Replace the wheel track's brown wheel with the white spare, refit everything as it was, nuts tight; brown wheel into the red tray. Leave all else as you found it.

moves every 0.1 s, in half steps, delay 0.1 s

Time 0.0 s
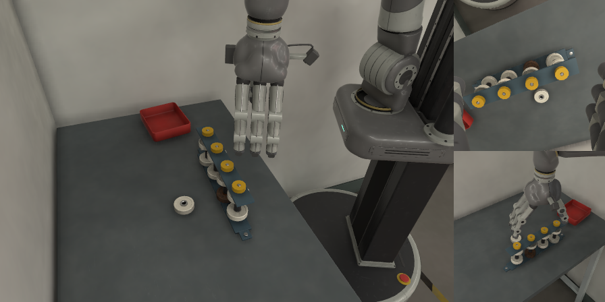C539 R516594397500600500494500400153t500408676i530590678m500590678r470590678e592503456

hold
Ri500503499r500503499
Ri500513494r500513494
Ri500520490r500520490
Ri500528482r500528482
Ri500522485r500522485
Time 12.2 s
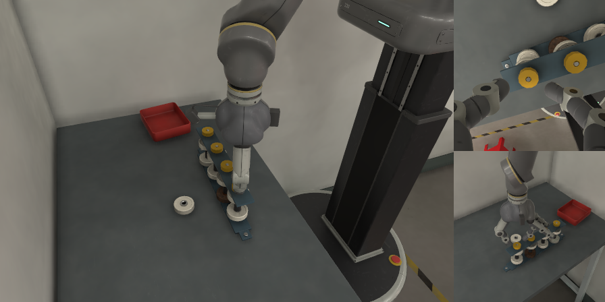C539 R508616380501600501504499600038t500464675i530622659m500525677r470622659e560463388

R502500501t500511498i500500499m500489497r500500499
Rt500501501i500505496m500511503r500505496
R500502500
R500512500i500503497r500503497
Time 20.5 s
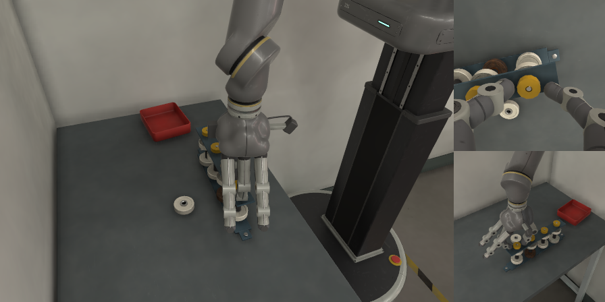C539 R508622379500600500487500401036t500469676i530624657m500529678r470624657e532463413

R498500499500606500500
R500500500500606500500
R501500503500606500500
R501500503500606500500
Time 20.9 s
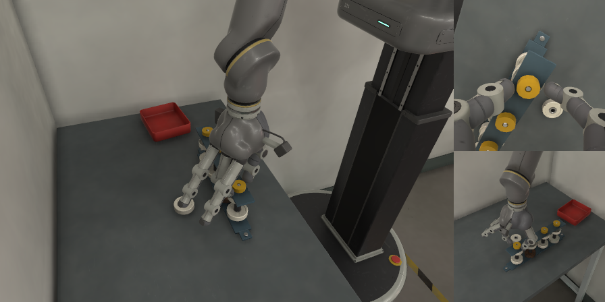C539 R508622380500600500418500443036t500469676i530625657m500529678r470624657e537463407

R500500500500606500500
R500500500500604500500
R500500500500606500500
R502500501500606500500
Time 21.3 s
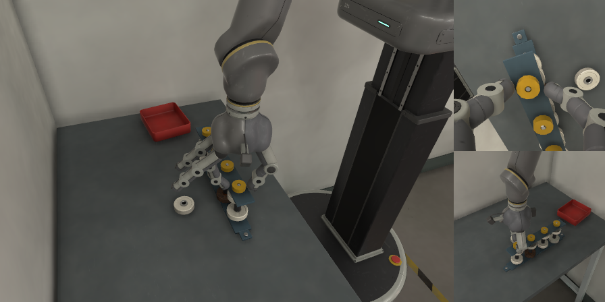C539 R508622380500600500401500512036t500469676i530625657m500529678r470624657e542463402

R502500501499606502500
R502500501500606500500
R502500501500606500500
R500500500500606500500
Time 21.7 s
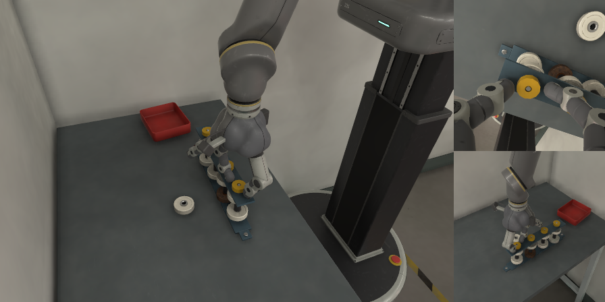C539 R508622380500600500442500581036t500469676i530625657m500529678r470624657e548464395

R500500500500606500500
R500502500502606501500
R502502501502606501500
R501500498500606500500
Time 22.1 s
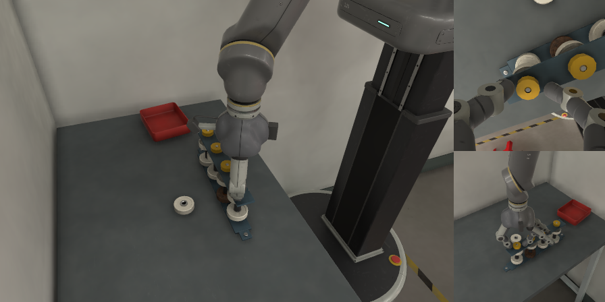C539 R508623380500600500521500598036t500469676i530625657m500529678r470624657e556468387

R500500500500606500500
R500500500500604500500
R501500498500586500500
R500500500500564500500
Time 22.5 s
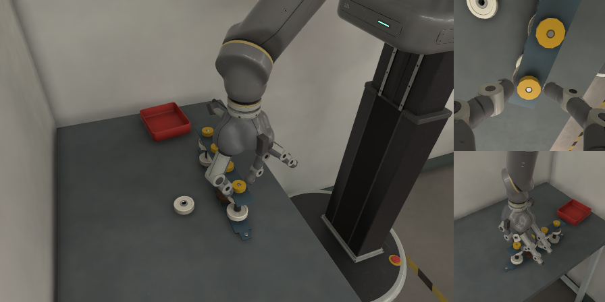C539 R508623380500600500588500547036t500469676i530625657m500529678r470624657e567474378

R499500502500536500500
R501500503502512501500
hold
hold
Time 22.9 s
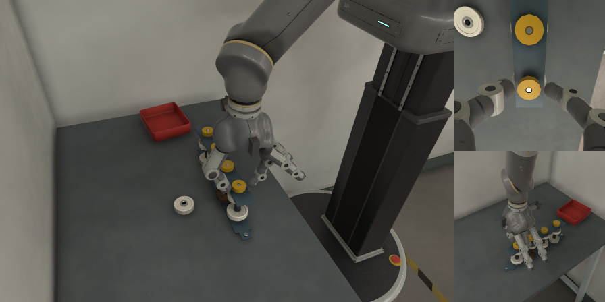C539 R508623380500600500595500531036t500469676i530625657m500529678r470624657e570476376

Rt500502500m500499500
Rt500504500m500496500
R500500500
Rt500504500m500496500
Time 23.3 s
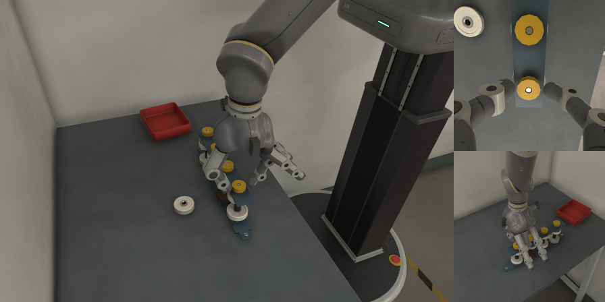C539 R508623380500600500595500532031t500472676i530625657m500526678r470624657e570476376

Rt500504500m500496500
Rt500504500m500496500
Rt500499500m500496500
Rt500503499i500499501m500496499r500499501
Rt500507498i500493506m500490497r500495504
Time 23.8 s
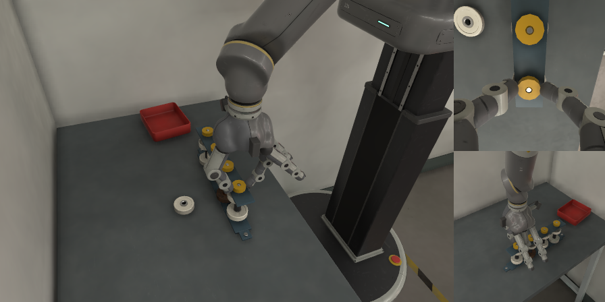C539 R508623380500600500595500532026t500474676i530624657m500522678r470624657e570476376

Rt500512496m500485494r500493506
Ri500492506r500493506
R500500500498482499500t500512496i500492506m500484494r500492506
R500500500498456499500i500492506r500492506
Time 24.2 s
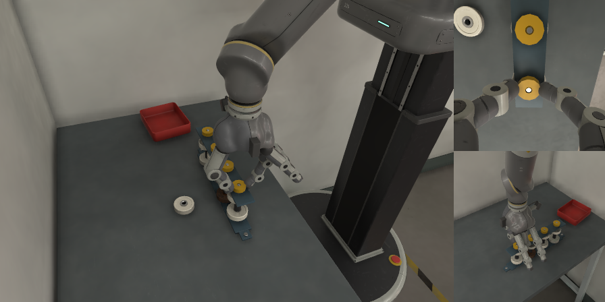C539 R508623380500600500593500537023t500475675i530616664m500521677r470617664e569475377

R500500500500428500500i500492505r500492506
R500500500500406500500i500492505r500492505
R500500500500396500500i500492505r500492505
R499500502500394500500i500492505r500495503
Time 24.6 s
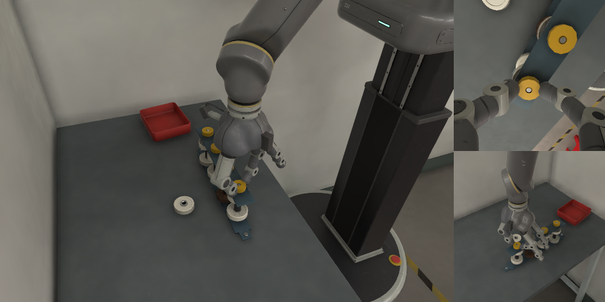C539 R508623380500600500550500587023t500476675i530606670m500521677r470606671e561470383

R499498502500392500500i500492505r500494503
R500498500500392500500i500493504
R500500500500394500500
R499500502500394500500r500496502
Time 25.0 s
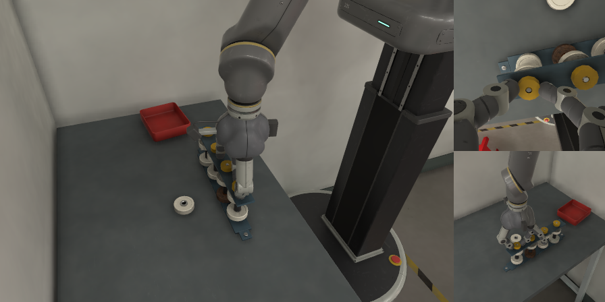C539 R508623380500600500470500595023t500476675i530598675m500521677r470601674e553466390

R500500500500392500500r500496502
R499500502500394500500
R499498502500394500500
R500498500500394500500i500499500r500497501
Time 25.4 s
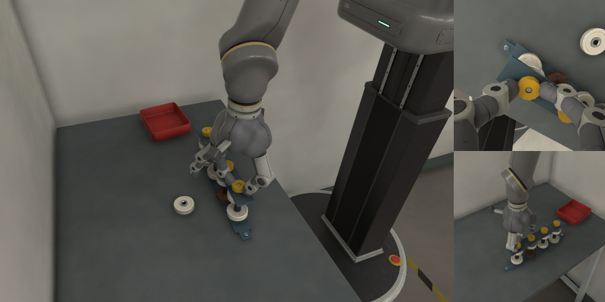C539 R508623380499600500409499541023t500476675i530597676m500521677r470597675e546464398

R500500500501394498500
R500500500501394498500
R500500500500394500500i500498500
R500498500500394500500
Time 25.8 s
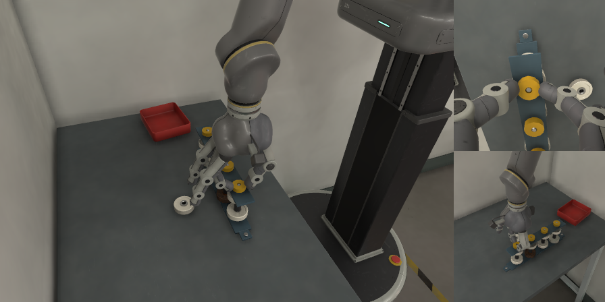C539 R508623379500600500404500471023t500476675i530596676m500521677r470595676e541463402

R500498500500394500500
R500500500500394500500
R500500500500392500500
R500500500500394500500
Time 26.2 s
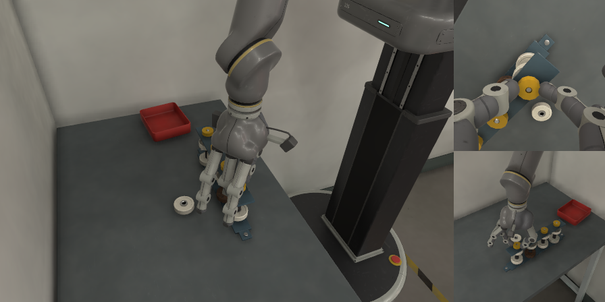C539 R508623379499600500467500406023t500476675i530594676m500521677r470595676e534463411

R500500500501394498500
R500500500501394498500
R500500500500392500500
R500498500500392500500
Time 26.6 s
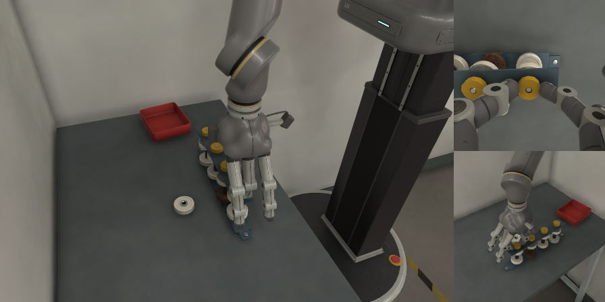C539 R508623379500600500547500412023t500476675i530594676m500521677r470595676e528464418

R500498500500394500500
R500500500500394500500
R502500501500394500500
R502500501500394500500
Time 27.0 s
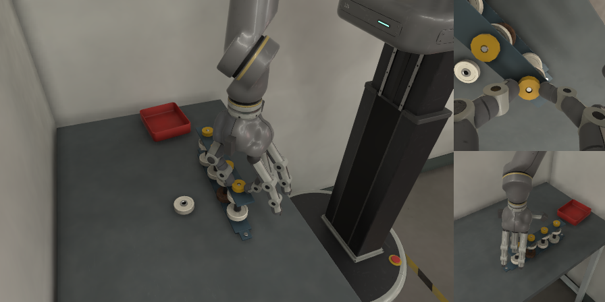C539 R508622380500600500597500475023t500476675i530594676m500521677r470595676e523467425

R500500500500392500500
R500500500500392500500
R502500501500396500500
R501500503500398500500e477518538
